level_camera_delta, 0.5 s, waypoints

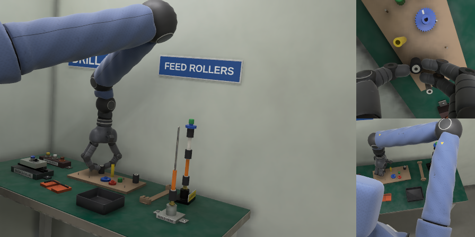R -273 413 1346, -1 100 0, -85 -1 -52, 18, tips 0 -21 158, 15 20 159, -15 19 159. Camera 441, 1 13 99, 100 -9 0

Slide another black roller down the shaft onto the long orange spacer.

R506472492500500500496t500502500i500497500m500499500
